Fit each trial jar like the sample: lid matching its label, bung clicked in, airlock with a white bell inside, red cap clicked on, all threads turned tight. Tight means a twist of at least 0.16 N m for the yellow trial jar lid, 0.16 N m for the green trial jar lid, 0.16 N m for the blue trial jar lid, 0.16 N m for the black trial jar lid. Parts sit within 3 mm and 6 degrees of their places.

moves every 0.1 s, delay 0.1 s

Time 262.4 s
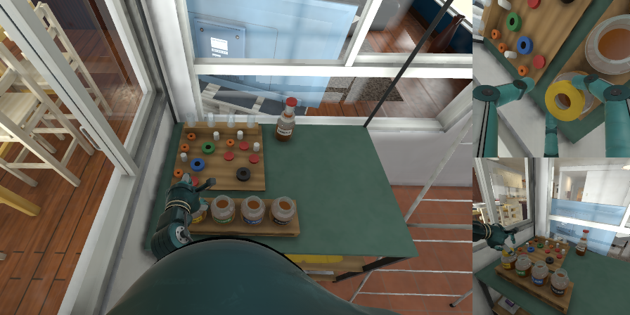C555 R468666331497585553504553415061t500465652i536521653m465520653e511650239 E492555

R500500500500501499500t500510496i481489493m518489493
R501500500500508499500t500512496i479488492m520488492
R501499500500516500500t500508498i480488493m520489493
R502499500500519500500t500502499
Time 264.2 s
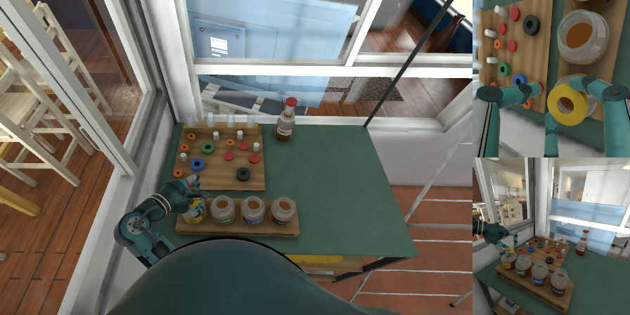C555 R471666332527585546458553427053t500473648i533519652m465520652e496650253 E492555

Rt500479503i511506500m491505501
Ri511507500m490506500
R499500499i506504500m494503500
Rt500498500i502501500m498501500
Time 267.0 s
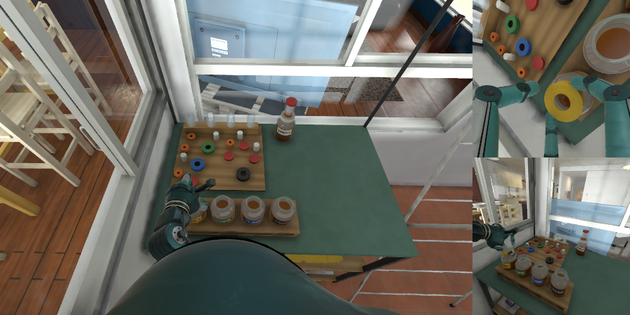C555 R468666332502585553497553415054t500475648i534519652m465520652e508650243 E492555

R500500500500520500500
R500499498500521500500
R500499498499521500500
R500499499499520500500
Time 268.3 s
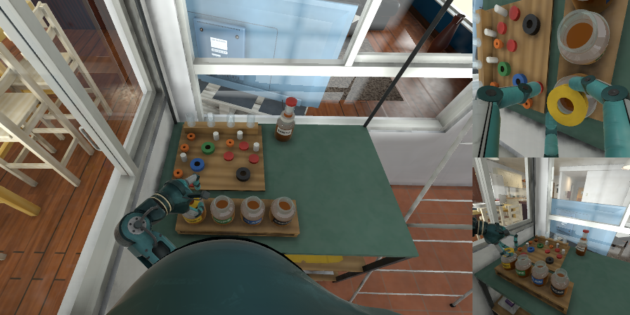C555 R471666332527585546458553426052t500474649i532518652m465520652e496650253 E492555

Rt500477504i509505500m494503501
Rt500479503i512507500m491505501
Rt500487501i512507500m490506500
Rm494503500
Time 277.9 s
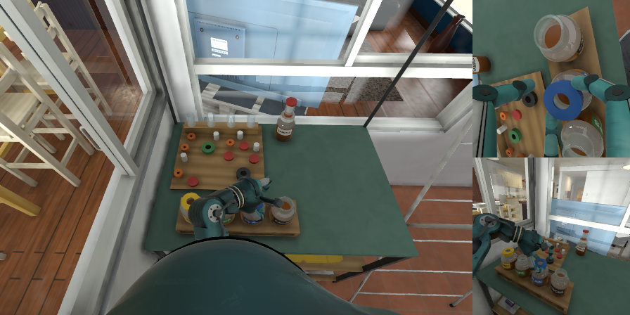C555 R521665329536588532433548443060t500466650i535520652m465520652e505651243 E492555

R500501500t500494502i497498500m503498500
Rt500489502i503502501m497502501
Rt500489502i505503501m495503501
Ri506503500m495503500
Rt500497500
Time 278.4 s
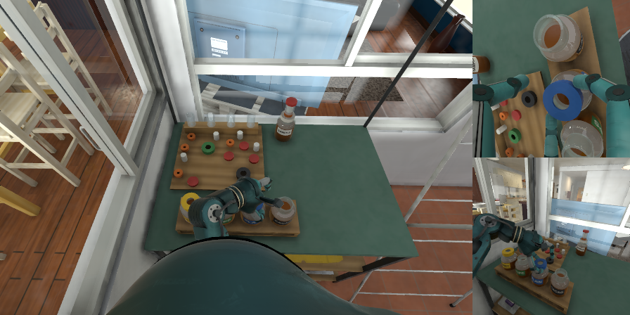C555 R521665329536588532433548443074t500454653i539522653m461523653e505651243 E492555

R500499500i502501500m499501500
hold
hold
hold
R499485501497502497500
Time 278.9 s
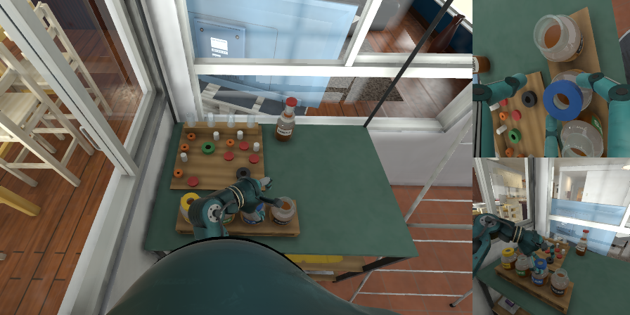C555 R521665329536588532434548443077t500453653i541524652m459523653e505651243 E492555

R500472500494504494500
R509479495493505494500
R520493490493505495500
R526498488494504495500
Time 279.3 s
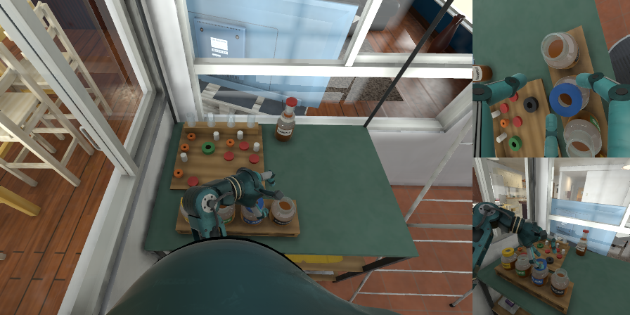C555 R526657326545587521434548443077t500453653i541524652m459523653e503651250 E492555

R525500488495504496500
R516506492497502497500
R506511497
R501509494
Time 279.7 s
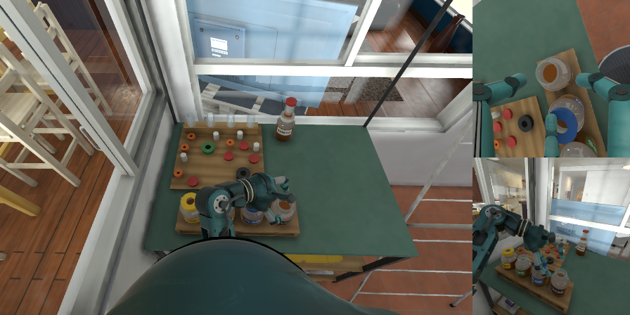C555 R533659323550586515434549442077t500453653i541524652m460523652e503651248 E492555

R500505487
R498504485
R494504486m497502501
R490504488
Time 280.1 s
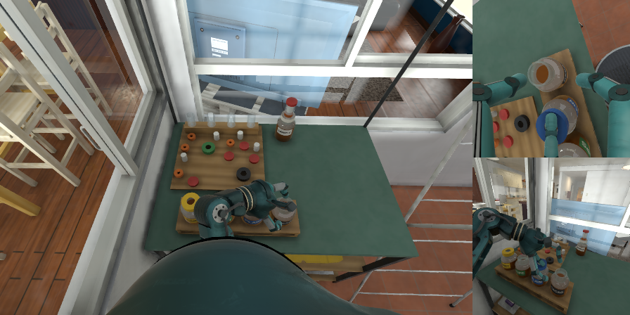C555 R531660318549585516434549443076t500453653i541524652m462522652e505651242 E492555

R486504492
R484504497m496503502
R484503502m494504502
R485502507499500500500m492505502
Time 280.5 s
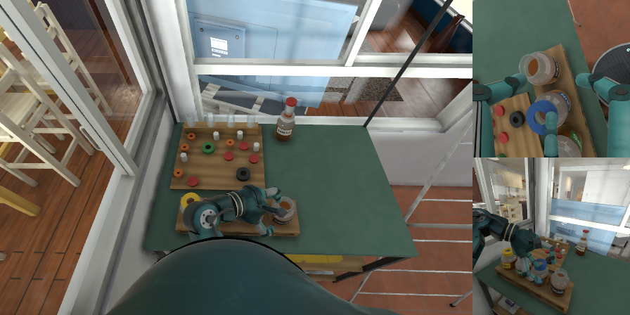C555 R525660316550585516434549443073t500453653i541524652m466520652e505651243 E492555

R487502512m489506502
R491503516m488507502
R494503517m487507502
R500503517m486508501
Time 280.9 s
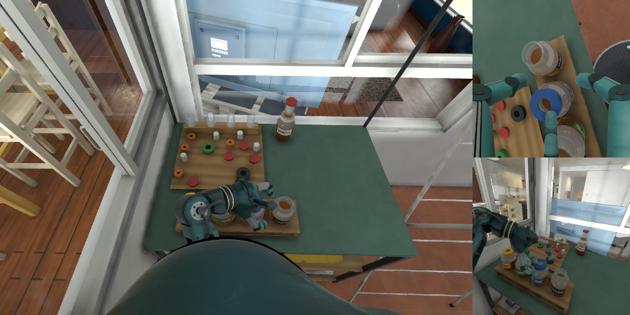C555 R521660322550585515434549443073t500453653i541524652m465520652e503651249 E492555

R505503517m485508501
R509504515m486508501
R512505512
R515505508
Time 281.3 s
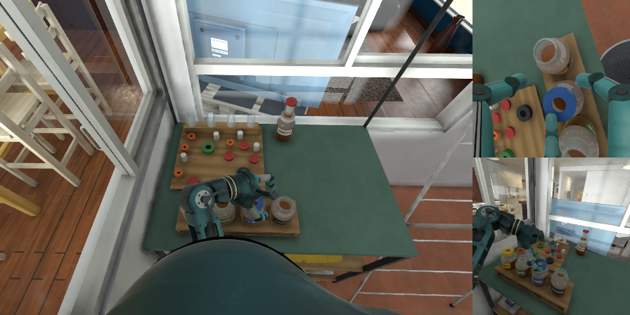C555 R524660327549586515434548443076t500453653i541524652m461523652e502651253 E492555

R516505504m488507502
R516505499m488507502
R515505495
R513506491
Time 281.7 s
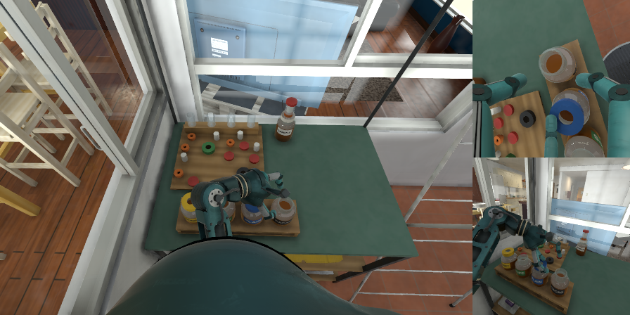C555 R531660327548586516434548443079t500453653i541524652m457525652e503651251 E492555

R511506487m492505502
R506507484m493504502
R501507483m494503502
R496507483m495503501
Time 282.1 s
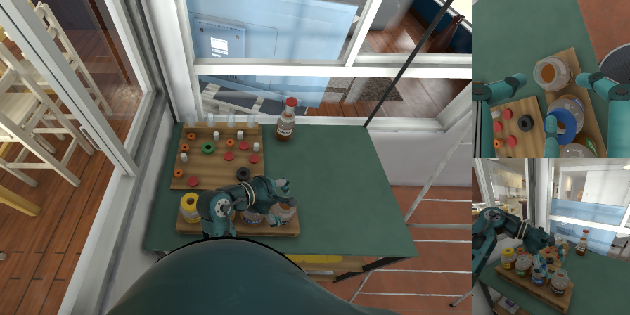C555 R533660321548586517433549444079t500453653i541524652m457525653e504651245 E492555

R492507485m495503501
R489506489m495503501
R487506493m495503501
R485506497m496503501
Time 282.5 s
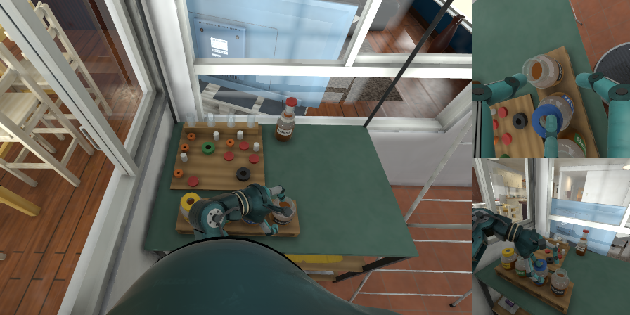C555 R528660316549586517433549444078t500453653i541524652m458524653e505651241 E492555

R484506501
R485505506
R488505510
R493504514
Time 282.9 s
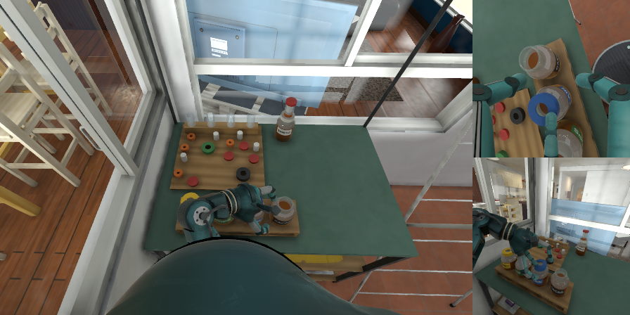C555 R522661319550585516434549443075t500453653i541524652m463521652e504651246 E492555

R497504516m489506502
R500504512
Rm489507501
Rm489507501
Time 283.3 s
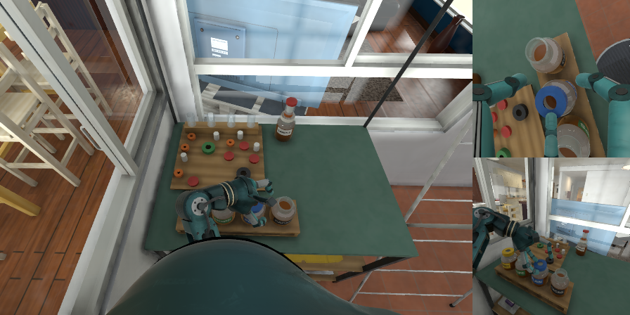C555 R521661323549586516434548443076t500453653i541524652m461522652e503651250 E492555

hold
Rm489506501
R501505506m489506501
R503506511
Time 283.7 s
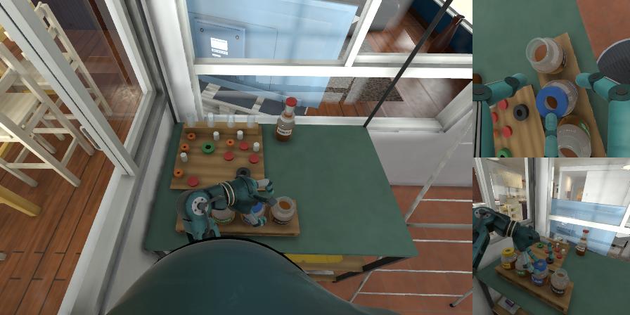C555 R522661324549586516434548443076t500453653i541524652m461523652e502651250 E492555

R506506512m489507501
R509506510
R512506508m488507502
R514506505
